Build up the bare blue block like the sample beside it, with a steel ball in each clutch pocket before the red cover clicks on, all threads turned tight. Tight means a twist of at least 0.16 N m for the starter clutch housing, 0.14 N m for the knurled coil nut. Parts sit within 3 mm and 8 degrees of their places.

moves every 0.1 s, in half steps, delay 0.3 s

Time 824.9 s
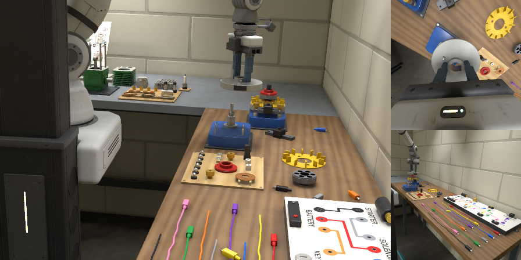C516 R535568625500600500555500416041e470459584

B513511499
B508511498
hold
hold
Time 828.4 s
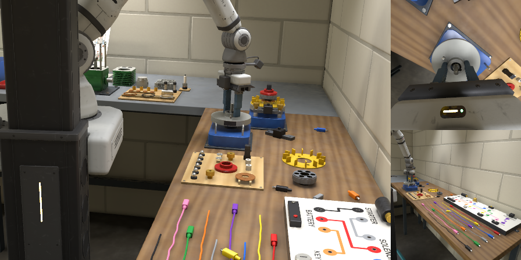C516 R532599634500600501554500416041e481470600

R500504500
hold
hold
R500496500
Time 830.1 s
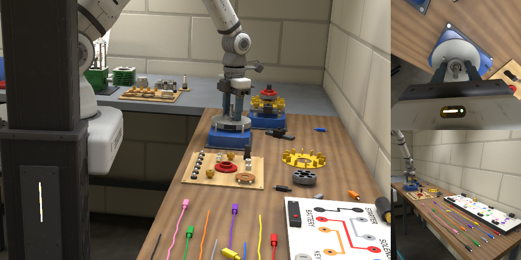C516 R532600634500600500555500416044e481471600

R558426463500486500500
R581456446500486500500
R597486438500486500500
R601504437500486500500
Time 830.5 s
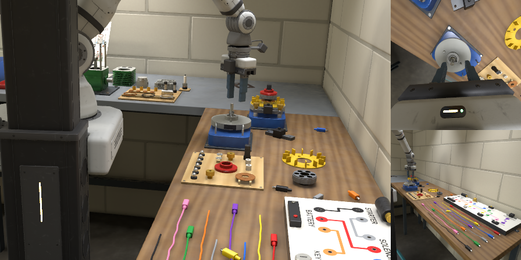C516 R538582630500600501561500421044e476464593

R599520436498486500500
R599528436498486500500
R596536440500486500500
R594542440500486500500
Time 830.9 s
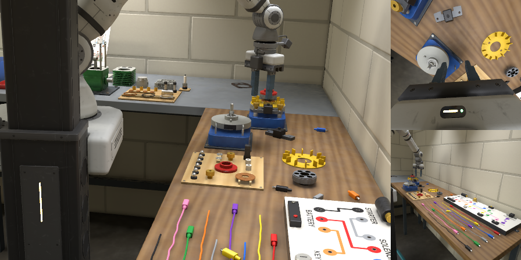C516 R557581618500600501569501427044e487470588

R590552443500486498500
R585558446498488498500
R570560456500490498500
R552556468500490500500
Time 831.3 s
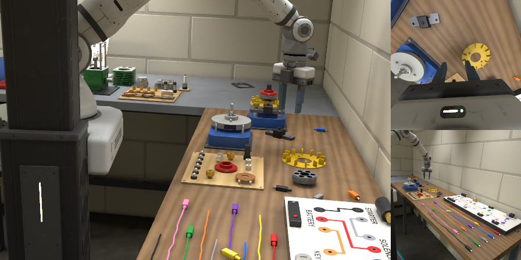C516 R576590606499600501576501435044e501483584

R529546480
R516536490498496498500
R507520497
hold
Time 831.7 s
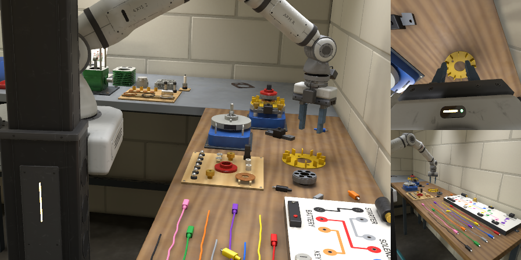C516 R588601599499600501580501440044e510496581

R500500500
hold
hold
hold
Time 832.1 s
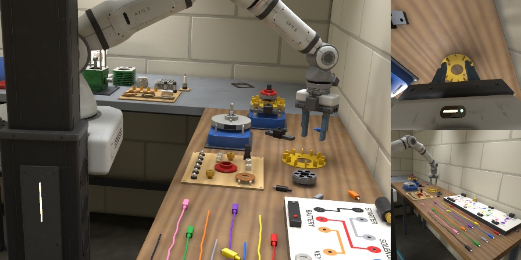C516 R589604598500600500580500440044e511497581

R500514500500500500470
R500528502
R502540502
R502538502502498500500
R500538500
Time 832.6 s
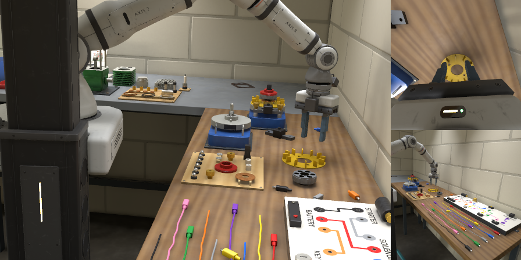C516 R588606598500600500580500440043e511499581

R500534500
R500528500
R500518500
hold
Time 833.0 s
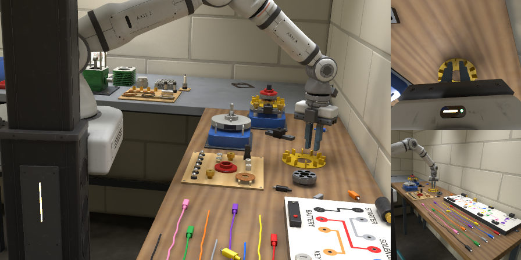C516 R589614599500600501581500441014e513503582

R498502500
hold
hold
hold
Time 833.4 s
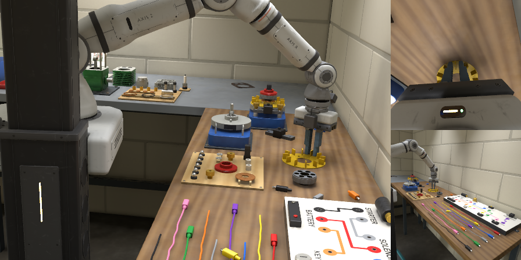C516 R589616599500600501581500441014e514505582

R500500500500500500486
hold
hold
hold
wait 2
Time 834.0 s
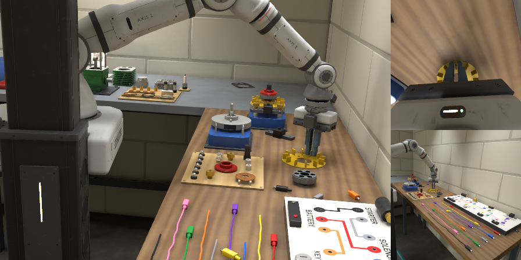C516 R589616599500600501581500441002e514505582

R493470507500502500500
R483440516500506500500
R464418535500508500500
R446422550500510500500
R433428565500510500500
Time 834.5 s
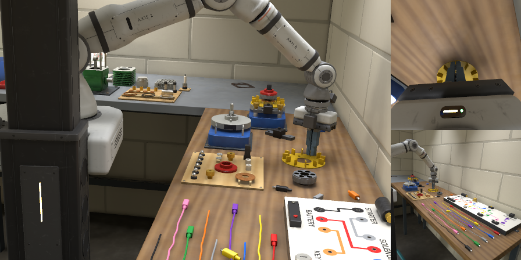C516 R588613600500600501580500440001e512500582

R427434568500510500500
R424442569500510502500
R424446571500510502500
R422450573500510502500
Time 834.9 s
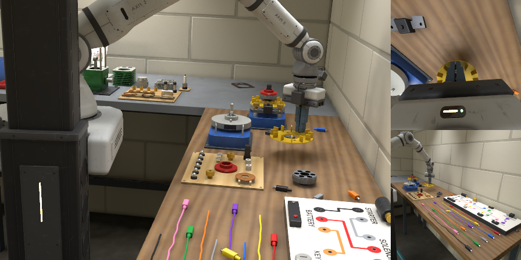C516 R577598610501600501576500435001e501485587

R420454573500510500500
R420458575500512500500
R420466575500512502500
R424484571500510502500
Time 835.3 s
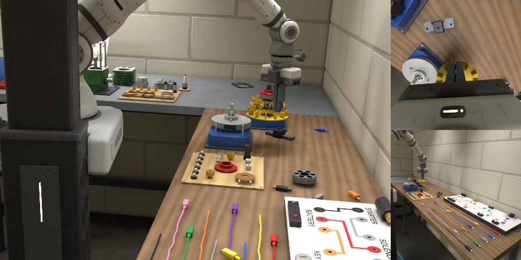C516 R561587624501600501571500430001e490475593

R434508561500510502500
R460538538502508500500
R483560516502508500500
R498560502
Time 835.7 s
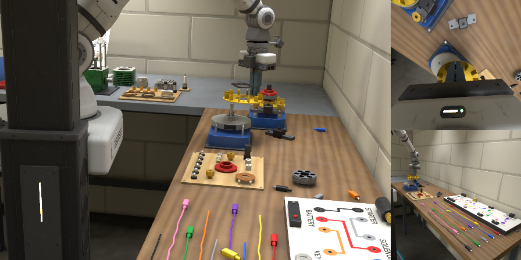C516 R545582638501600500565500424001e481469599

R502542498
R500520498500500500500
hold
R500500500
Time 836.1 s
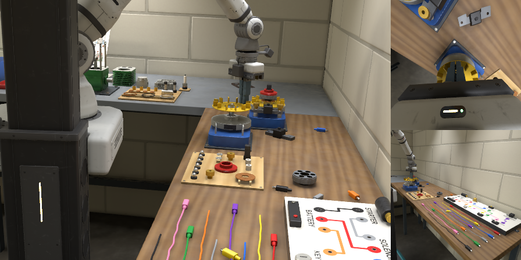C516 R542593642500600501562501421001e484474602

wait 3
R500500500
R502504500
R502508500500502500500
R502510500
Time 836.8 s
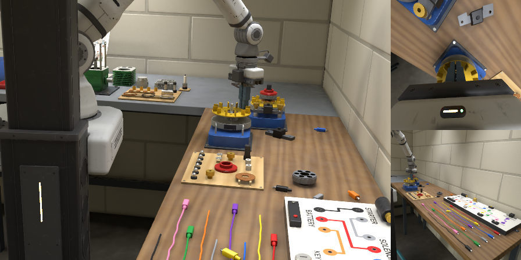C516 R542594642500600501562501421001e484474602

R500510500
R500512500
R498512500
R498512500
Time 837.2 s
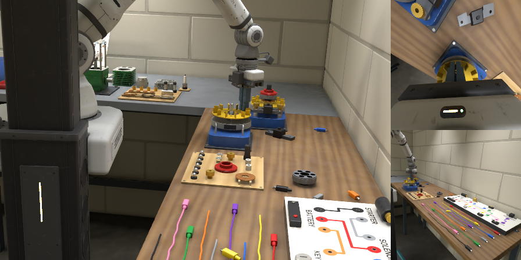C516 R542596642500600501561500421001e485475603

R500512500
R500512498
R500510500
hold
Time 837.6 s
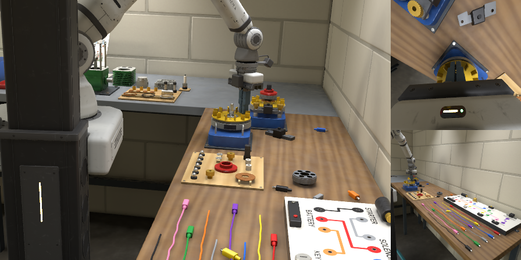C516 R542599642500600501561500421001e486476604

R500502500
hold
hold
R500500500
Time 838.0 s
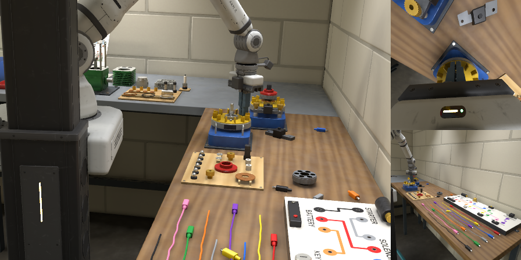C516 R542600642500600501561500421001e486477604

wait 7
R500500500500500500511
hold
hold
hold
hold
hold
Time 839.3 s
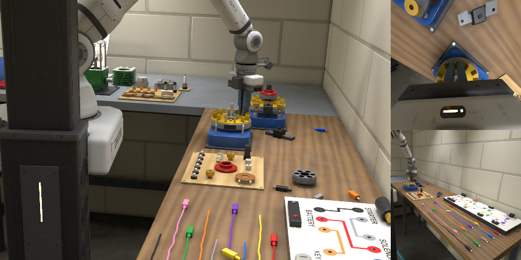C516 R542600642500600501561500421012e486477604

R500470498500496500500
R500444488500494500500
R497438455500490500500
R494456420500488500500
R494476398500486500500
